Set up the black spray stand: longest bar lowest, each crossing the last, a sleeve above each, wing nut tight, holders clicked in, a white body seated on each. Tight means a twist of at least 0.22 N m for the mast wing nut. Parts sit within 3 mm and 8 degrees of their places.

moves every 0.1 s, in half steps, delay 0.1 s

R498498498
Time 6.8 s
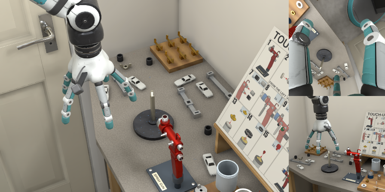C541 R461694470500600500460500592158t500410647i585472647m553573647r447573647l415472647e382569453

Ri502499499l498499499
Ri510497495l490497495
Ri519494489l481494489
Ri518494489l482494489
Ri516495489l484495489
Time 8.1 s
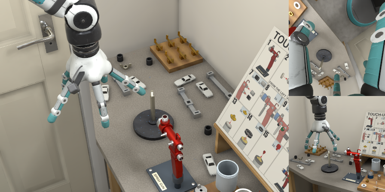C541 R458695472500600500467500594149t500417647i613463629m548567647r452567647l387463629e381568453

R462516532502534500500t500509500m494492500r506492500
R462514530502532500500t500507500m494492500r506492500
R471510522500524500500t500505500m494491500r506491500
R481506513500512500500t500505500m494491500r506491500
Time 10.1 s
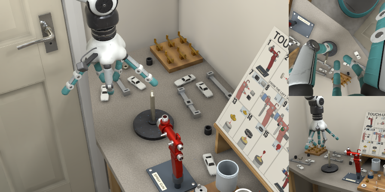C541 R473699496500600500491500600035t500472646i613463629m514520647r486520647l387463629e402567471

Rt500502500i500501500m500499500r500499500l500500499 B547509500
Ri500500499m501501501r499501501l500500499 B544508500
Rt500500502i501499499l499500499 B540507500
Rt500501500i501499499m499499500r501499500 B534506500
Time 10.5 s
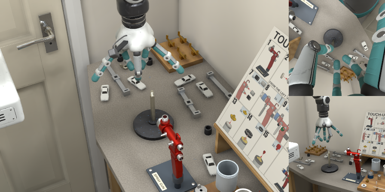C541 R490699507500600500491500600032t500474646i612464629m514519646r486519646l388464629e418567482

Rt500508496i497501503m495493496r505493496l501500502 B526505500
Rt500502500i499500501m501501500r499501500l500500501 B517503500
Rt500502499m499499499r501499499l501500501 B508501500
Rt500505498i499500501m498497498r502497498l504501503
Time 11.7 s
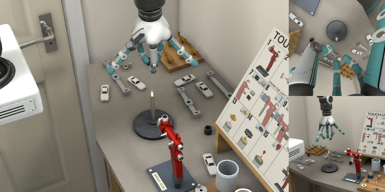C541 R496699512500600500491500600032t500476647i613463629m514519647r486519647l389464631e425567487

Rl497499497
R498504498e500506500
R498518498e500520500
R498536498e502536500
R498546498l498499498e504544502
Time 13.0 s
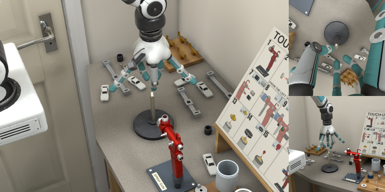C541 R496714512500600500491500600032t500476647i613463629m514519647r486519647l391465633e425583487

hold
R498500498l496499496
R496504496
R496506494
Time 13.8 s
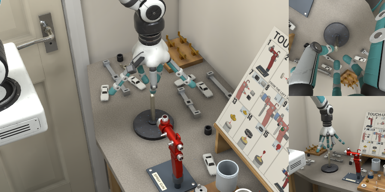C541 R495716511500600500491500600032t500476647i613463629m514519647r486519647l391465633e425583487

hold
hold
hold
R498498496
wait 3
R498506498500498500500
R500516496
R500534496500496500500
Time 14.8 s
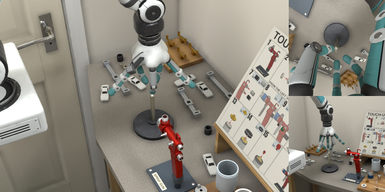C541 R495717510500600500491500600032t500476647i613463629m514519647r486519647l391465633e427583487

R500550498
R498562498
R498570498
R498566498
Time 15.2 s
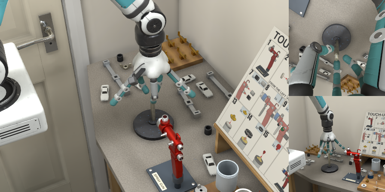C541 R495729510500600500489500599032t500476647i613463629m514519647r486519647l391465633e436588490

R500554498
R498538498
R498522498
R498508498
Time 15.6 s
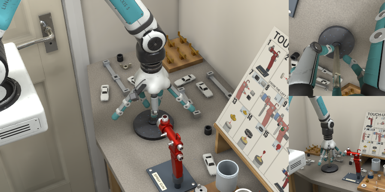C541 R495740510500600500489500599032t500476647i613463629m514519647r486519647l391465633e443592493

hold
hold
Rt500504500m498497500r502497500
Rt500506500m497496500r503496500
Rt500506500m497495500r503495500
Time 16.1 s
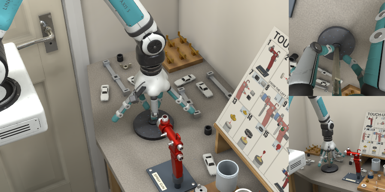C541 R495741510500600500489500599029t500478647i613463629m513518647r487518647l391465633e443593493

Rt500506500m497495500r504495500
Rt500506500m496495500r504495500
Rt500506500m496495500r504495500
Rt500506499m496495499r504495499
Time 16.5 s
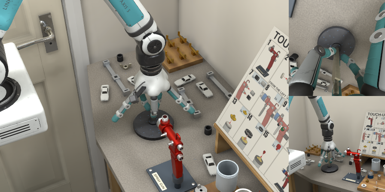C541 R495741510500600500489500599015t500485647i613463629m509513647r491513647l391465633e443593493

Rt500501499m496495499r504495499
Rm496495500r504495500
Rr501499499
Rt500507497m497497497r503496497
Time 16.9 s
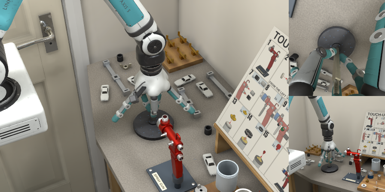C541 R495741510500600500489500599008t500485647i613463629m507508648r493509648l391465633e443592493

Rt500515492i497501502m493491492r508491492l499499499
Rt500521487i494502505m490487488r512486488l502500502
Rt500516490i494502505m492489491r510489491l505501504
R498498498i494502505l506502505
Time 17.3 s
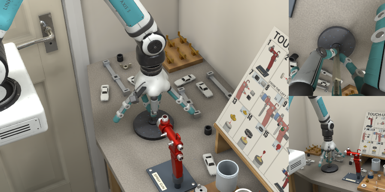C541 R495741510500600500489500599005t500488646i608465633m506507646r493508647l393465635e443593493

Rt500515491i494502505m492490492l506502504
Ri494502505l504502503
Ri494502504l503501502
Rt500517489i494502504m491488490r511488490l505502503
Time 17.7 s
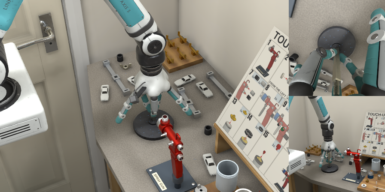C541 R495741510500600500489500599005t500488646i601467639m506507646r493508647l399467639e443593493

R498494498t500520487i495502503m489486489r513486488
R498488498t500521486i495502503m489485488r513485487l504502503
R498482498i495501503l505502502
R498476498i496501502l503501502
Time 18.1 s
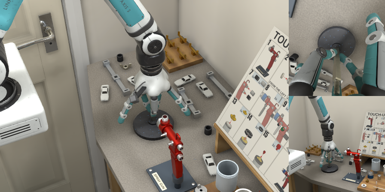C541 R495740510499600500489500599005t500488646i595469643m507508647r494508647l405469643e442592492

R502472500m488485487
R502476500i498501501l503501501
R498474500i498501501l501500500
R494478502500502500500
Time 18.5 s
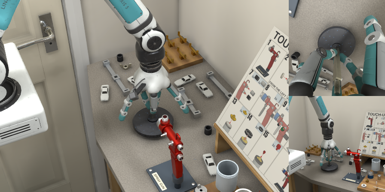C541 R495737510500600500489500599005t500488646i592470644m507508647r494509647l409471644e440591492

R486484507500506500500i498501501m488485488r513485487l502501501
R479490513500512500500
R471490520500520500500
R465490524500526500500
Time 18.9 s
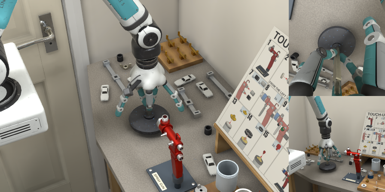C541 R491737513500600500498500600005t500488646i590471645m507508647r494509647l410471645e437589493

R465490522500526500500
R467490520502522500500
R477490515502516500500
R484490509500510500500
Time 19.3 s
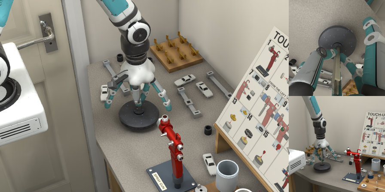C541 R484737518500600500515500599005t500488646i590471645m507508647r494509647l410471645e434588495

R492490502
R496490500
hold
Ri499500500m487486487r514485486
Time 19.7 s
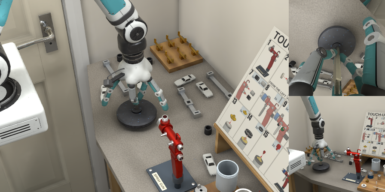C541 R483737519500600500517500599005t500488646i590471645m507508647r494509647l410471645e434588495

hold
R498492496
R498498496
R498504498
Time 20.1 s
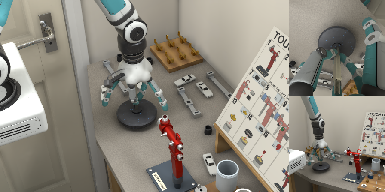C541 R483738519500600500517500599005t500489646i589471645m507508647r494509647l410471645e434588495

R500506498
R500504498
R500500498
hold
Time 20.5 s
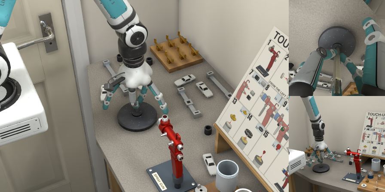C541 R483741519500600500517500599005t500489646i589471645m507508647r495509647l410471645e437590497

Rt501520487
R498492498
hold
Rt501520487m486486488
R498488498t501520486r514485486
R498484498t501520486
R500480498500502500500t501520486
R502478498500506500500t501520486
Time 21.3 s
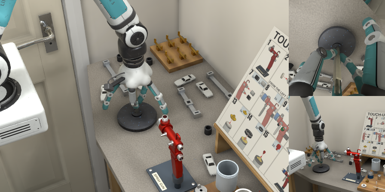C541 R483740519500600500517500599005t500489646i589471645m507508647r495509647l410471645e436590497

R504480500500508500500t502520487
R506484502500510500500t502520487r515484486
R506490502500510500500t502520487
R504496500500508500500t502520487
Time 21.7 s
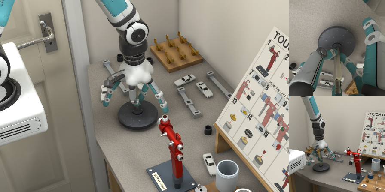C541 R485738520500600500524500597005t500489646i589471645m507508647r495509647l410471645e436589496

R502498498t502520486
R500498496502502500500t502519486
R498498498t502519486r515484485
R498496498t502519487
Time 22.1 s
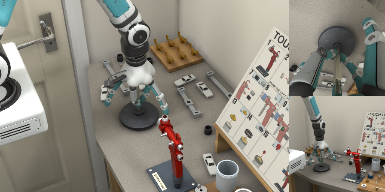C541 R485740520500600500527500596005t500489646i589471645m507508647r495509647l410471645e437590497

Rt502519487
Rt502519487
Rt502519487
Rt502519487
Rt502519487m485486487
R500500498t501510494m492493494r508492493
Rt500501500m500499500r500499500
Rt500499500m500501500r500501500
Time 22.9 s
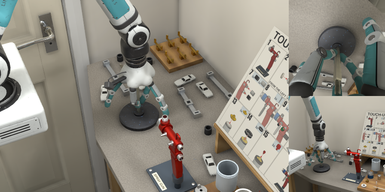C541 R485741520500600500526500596006t500488646i589471645m507508647r495509647l410471645e438591497

Rm500501500r500501500
Rt500500499r500501499
Rt500500499m500501499r499501499
Rt500496499i502499499m502505499r497504500l498499499
Rt500491499i512496493m505509499r495507500l488496493
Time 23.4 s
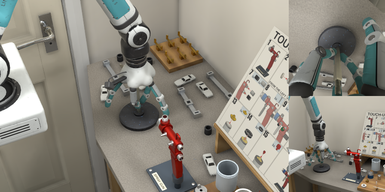C541 R485741520500600500526500596010t500486647i589471645m509509647r494511647l410471645e438591497

Rt500489500i513496492m506511499r493508500l483494489
Rt500493501i513496492m505507500l483494488
Ri511497492l488496491
Ri509497494l493497494
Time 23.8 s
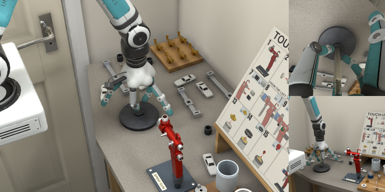C541 R485741520500600500526500596031t500476646i603467637m514519646r487519646l393465634e438591497

Ri507498494l496499497
Ri505498496l498499498
R498494498
R498486498i504499496
